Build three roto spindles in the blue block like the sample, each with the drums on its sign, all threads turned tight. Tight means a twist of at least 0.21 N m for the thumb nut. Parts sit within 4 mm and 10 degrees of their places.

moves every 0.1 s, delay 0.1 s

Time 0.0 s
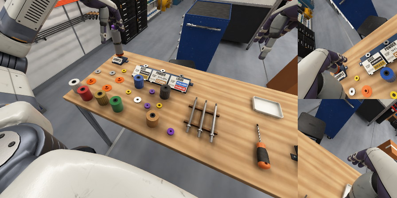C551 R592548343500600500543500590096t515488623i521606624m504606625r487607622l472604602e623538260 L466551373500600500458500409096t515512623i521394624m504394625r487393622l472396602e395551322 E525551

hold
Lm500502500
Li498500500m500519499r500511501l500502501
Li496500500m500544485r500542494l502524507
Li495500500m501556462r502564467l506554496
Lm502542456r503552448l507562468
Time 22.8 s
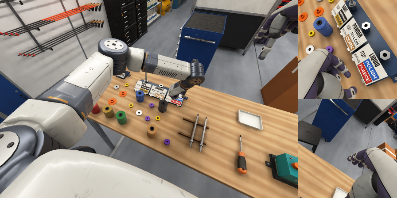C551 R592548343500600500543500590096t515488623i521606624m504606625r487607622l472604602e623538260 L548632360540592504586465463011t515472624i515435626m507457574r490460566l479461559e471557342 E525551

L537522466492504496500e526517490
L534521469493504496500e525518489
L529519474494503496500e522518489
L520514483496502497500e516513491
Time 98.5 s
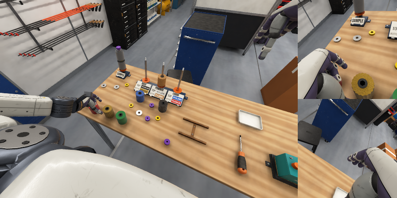C551 R592548343500600500543500590096t515488623i521606624m504606625r487607622l472604602e623538260 L434636347539591512529500404049t515497624i515410625m506457574r490460566l478461560e371539279 E525551

L514522504
L511520504500498500500
L507515502
L504508501
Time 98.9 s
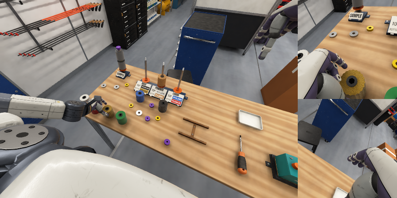C551 R592548343500600500543500590096t515488623i521606624m504606625r487607622l472604602e623538259 L439645348538591513533500406049t515497624i515410625m506457574r490460566l478461560e373547288 E525551

L502503500
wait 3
Lt499495500i500504500
hold
Lt500496500i500504500
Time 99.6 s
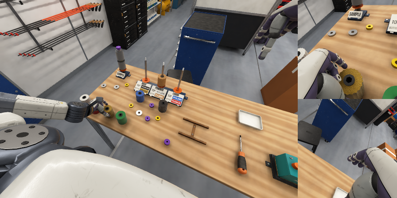C551 R592548343500600500543500590096t515488623i521606624m504606625r487607622l472604602e623538260 L440646349538591514533500406049t515497624i515410625m506457574r490460566l478461560e374549290 E525551

Lt500496500i500505500
Lt500496500
Li500505500
Lt500497500i500505500
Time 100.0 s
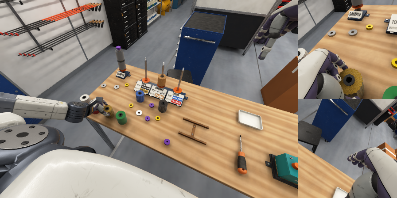C551 R592548343500600500543500590096t515488623i521606624m504606625r487607622l472604602e623538260 L440646349538591514533500406039t515491624i515417625m506457574r490460566l478461560e374549290 E525551

Lt500497500i500505500
Lt500497500i501500500
Li501504500
Lt501489499i501511499m500500498r500500498l501500498
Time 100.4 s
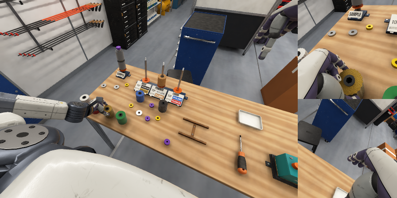C551 R592548343500600500543500590096t515488623i521606624m504606625r487607622l472604602e623538260 L440646349538591514533500406035t515488625i515420626m506457574r490460566l478461560e374549290 E525551

Lt501483498i501519497m500500497r500500497
L500498500t502482498i502519497m500500497l501500497
L500495500t502480497i502520496m500500497r500500497
L502487504m500500497r500500497l501500497
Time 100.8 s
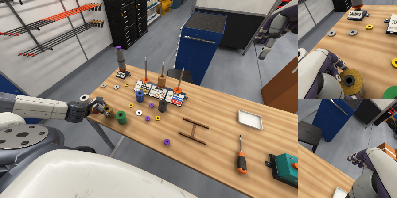C551 R592548343500600500543500590096t515488623i521606624m504606625r487607622l472604602e623538260 L440646348538591513533500406033t515487624i515422625m506457571r490460563l479461557e374549290 E525551

L507477510m500500497
L513469520500501500500m500500497r500500497l500500498
L521466529500503500500m500500497l500500498
L525466536500503500500
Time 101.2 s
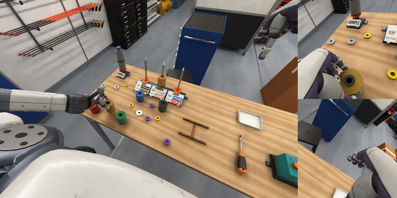C551 R592548343500600500543500590096t515488623i521606624m504606625r487607622l472604602e623538260 L444636355538591513532500405033t515487624i515422625m506457567r490460560l479461555e373547289 E525551

L527466538500503500500m500500497r500499498l500499498
L526466538500503500500
L526465537501503500500
L526465537501503500500m500499499r499499499l500499499
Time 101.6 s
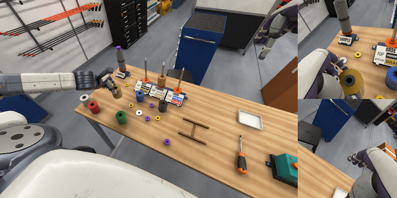C551 R592548343500600500543500590096t515488623i521606624m504606625r487607622l472604602e623538259 L455621370539591511528500404033t515487624i515422625m506457564r490459558l479460552e376551296 E525551

L527466538500503500500
L527466538500503500500
L526466538500502500500m500499499r500499499l500499499e523507532
L526465538501502500500
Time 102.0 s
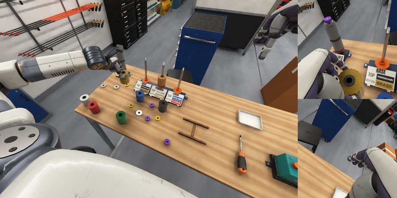C551 R592548343500600500543500590096t515488623i521606624m504606625r487607622l472604602e623538260 L466606386539591510523500403033t515487624i515422625m506456563r490459557l478459552e383557308 E525551

L526465538501503500500
L527466537500503500500
L527466537500503500500
L526469535501502500500
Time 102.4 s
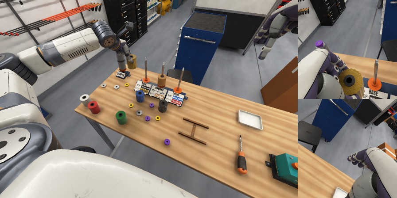C551 R592548343500600500543500590096t515488623i521606624m504606625r487607622l472604602e623538260 L476593401540591508520500402033t515487624i515422625m506455562r490458556l478458551e395559322 E525551

L523473530501502500500
L518481520e523492516
L511491510e515494510
L506497504
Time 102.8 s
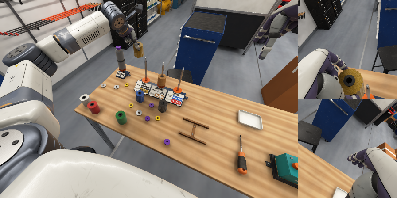C551 R592548343500600500543500590096t515488623i521606624m504606625r487607622l472604602e623538259 L486581413540592507517500401033t515487624i515422625m506455562r490458556l478458551e408556332 E525551

hold
hold
hold
hold
L505502500
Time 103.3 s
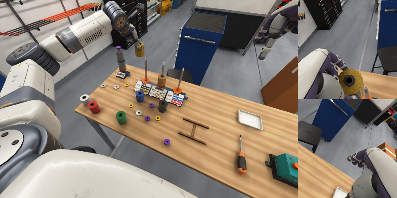C551 R592548343500600500543500590096t515488623i521606624m504606625r487607622l472604602e623538259 L488582414540591507517500401033t515487624i515422625m506455562r490458556l478458551e410557333 E525551

L510504501
L516507503500499500500
L519508504
L516509503
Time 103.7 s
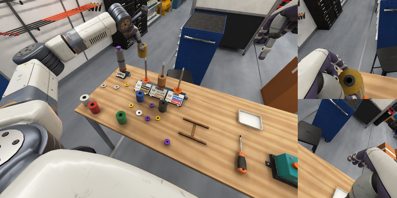C551 R592548343500600500543500590096t515488623i521606624m504606625r487607622l472604602e623538260 L493584415540591508518500402033t515487624i515422625m506455562r490458556l478458551e413557335 E525551

L509509502
L503510500
L500512500
L499514500
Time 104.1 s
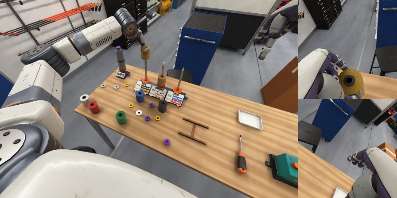C551 R592548343500600500543500590096t515488623i521606624m504606625r487607622l472604602e623538260 L496588416540591508518500402033t515487624i515422625m506455562r490458556l478458551e417559336 E525551

L499516500
L500523500
L500531500
L500540500e499511498
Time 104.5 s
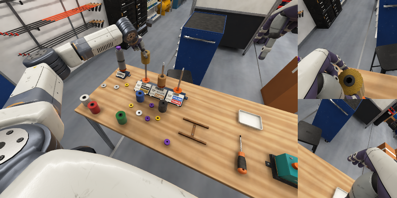C551 R592548343500600500543500590096t515488623i521606624m504606625r487607622l472604602e623538260 L496597416540591508518501402033t515487624i515422625m506455562r490458556l478458551e416562335 E525551

L500548500
L500551500
L500549500
L500544500
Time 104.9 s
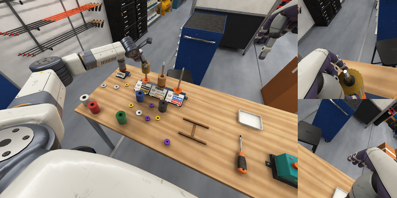C551 R592548343500600500543500590096t515488623i521606624m504606625r487607622l472604602e623538260 L496617416540591508518500402033t515487624i515422625m506455562r490458556l478458551e416568335 E525551

L500536500
L500523499
L500511500
L500503500
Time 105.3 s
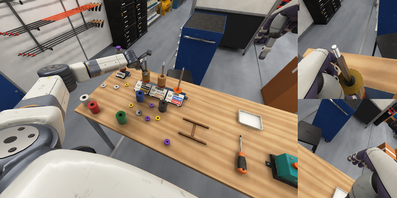C551 R592548343500600500543500590096t515488623i521606624m504606625r487607622l472604602e623538259 L496630416540591508518500402033t515487624i515422625m506455562r490458556l478458551e418575334 E525551

hold
hold
Lt502485498i501515498r500499500
Lt500495500i500505500
Lt500501500i500499500r500501500
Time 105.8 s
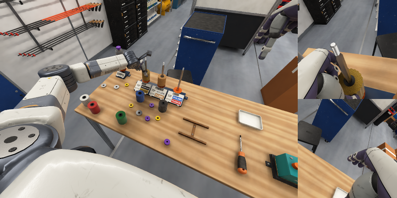C551 R592548343500600500543500590096t515488623i521606624m504606625r487607622l472604602e623538260 L496631416540591508518500402034t515487624i515422625m506455562r490458556l478458551e418575334 E525551

Lt500503500i501497500r500501500
Lt500505500i500495500
Lt500511500i500488500m500501505r500501504l501502502
Lt500507500i500490500m500502507l500501503
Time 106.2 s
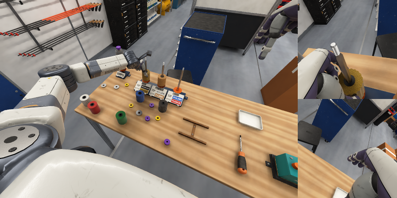C551 R592548343500600500543500590096t515488623i521606624m504606625r487607622l472604602e623538260 L496630416540591508518501402037t515489624i515419626m506455562r490458556l478458551e418575334 E525551

Li500495500m500501508r500501508l501502505
Lm500500506l500501503
L499499500m500500505l501502503
L496497499r500500502l501501503e496494500
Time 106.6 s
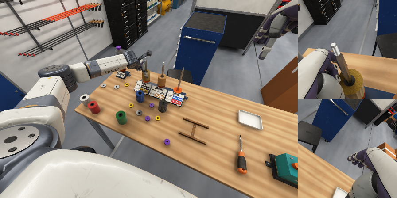C551 R592548343500600500543500590096t515488623i521606624m504606625r487607622l472604602e623538260 L496630416540591508518501402049t515497624i515410626m506456571r490460563l479460556e418575334 E525551

L488491497
L479486495r500500501l500500502
L471484491500499500500
L466487486l500500501
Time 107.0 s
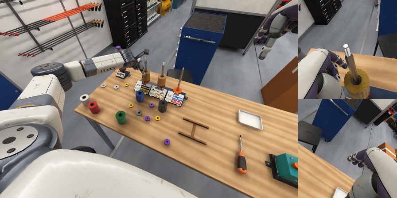C551 R592548343500600500543500590096t515488623i521606624m504606625r487607622l472604602e623538259 L491627415540591508518501402049t515497624i515410626m506457574r490460566l479461558e413572332 E525551

L460495477499498500500
L457502469499497500500
L456505465500497500500
L455505464500497500500
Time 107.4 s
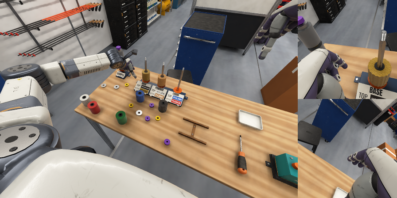C551 R592548343500600500543500590096t515488623i521606624m504606625r487607622l472604602e623538260 L477624408539592509521500402049t515497624i515410626m506457574r490460566l479461559e398568323 E525551

L455506465500497500500
L456506465499496500500
L456506465499496500500
L455506465499497500500
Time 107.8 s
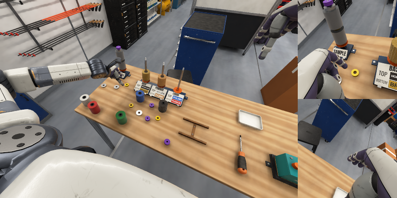C551 R592548343500600500543500590096t515488623i521606624m504606625r487607622l472604602e623538260 L456627391539591511526501404049t515497624i515410626m506457574r490460566l479461559e384560308 E525551

L455506465500497500500
L455506464500497500500
L455506464500497500500e485472461
L455506465499496500500
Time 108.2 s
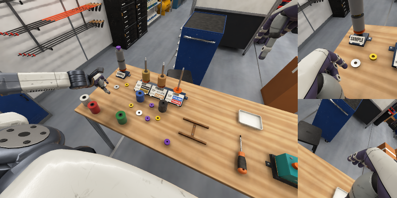C551 R592548343500600500543500590096t515488623i521606624m504606625r487607622l472604602e623538260 L439629378538591513531501405049t515497624i515410626m506457574r490460566l479461559e374548292 E525551

L456506465499496499500
L456506466500497500500
L462507470500497500500
L469507475
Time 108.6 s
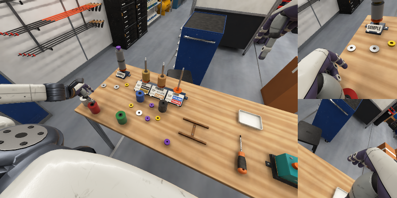C551 R592548343500600500543500590096t515488623i521606624m504606625r487607622l472604602e623538260 L417632361538591515536500407049t515497624i515410626m506457574r490460566l479461559e371538276 E525551

L482507485
L494506495500499500500
hold
L501502501
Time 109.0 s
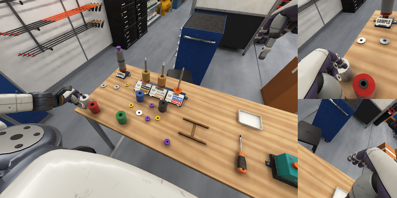C551 R592548343500600500543500590096t515488623i521606624m504606625r487607622l472604602e623538260 L409634354538591516538500408049t515497624i515410626m506457574r490460566l479461559e370537269 E525551

hold
hold
L505508502
L511517504
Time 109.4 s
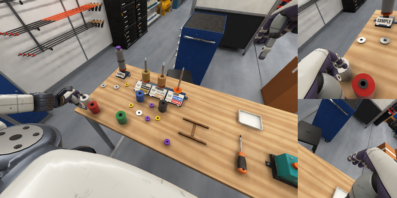C551 R592548343500600500543500590096t515488623i521606624m504606625r487607622l472604602e623538260 L409635354538591516538500408049t515497624i515410626m506457574r490460566l479461559e369537269 E525551

L513522506
L512522506
L509518504
L506511501
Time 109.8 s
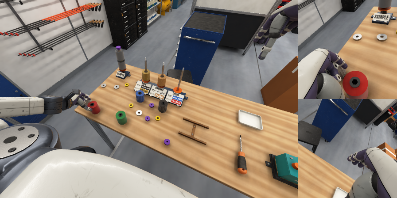C551 R592548343500600500543500590096t515488623i521606624m504606625r487607622l472604602e623538259 L414643356538591516538500408049t515497624i515410626m506457574r490460566l479461559e369545275 E525551

L502505500
hold
hold
hold
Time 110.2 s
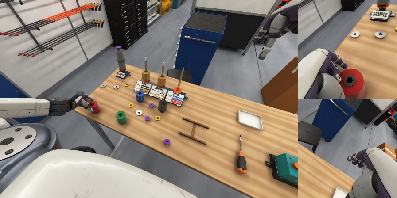C551 R592548343500600500543500590096t515488623i521606624m504606625r487607622l472604602e623538260 L415646356538591516538500408049t515497624i515410626m506457574r490460566l479461559e370547277 E525551

Lt500495500i500503500
hold
Li500503500
Lt500496500i500503500
Lt500496500i500503500
Lt500496500i500503500
Lt500496500i500503500
Lt500496500i500504500
hold
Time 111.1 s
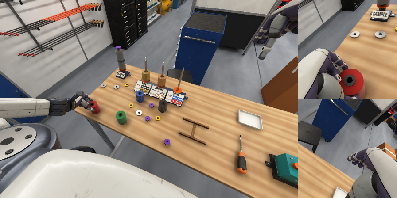C551 R592548343500600500543500590096t515488623i521606624m504606625r487607622l472604602e623538260 L415646356538591516538500408038t515489624i515416626m506457574r490460566l479461559e370547277 E525551

Lt500497500i500504500
Lt500501500i500500499
Lt501494499i501507499m500500499r500500499l500500499
Lt501486498i501513498m500500497r500500497l500500498
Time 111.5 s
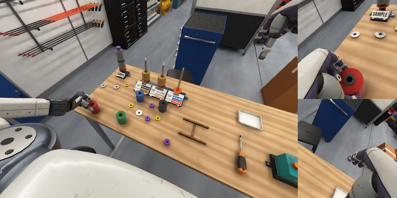C551 R592548343500600500543500590096t515488623i521606624m504606625r487607622l472604602e623538260 L415646356538591516538500408034t515487625i515419626m506457574r490460566l479461559e370547277 E525551

Lt501481497i501518498l501500497
L501498500m500500497r500500497
L501495500t501480497i502519497m500500497r500500497l501499497
L504489500m500500497
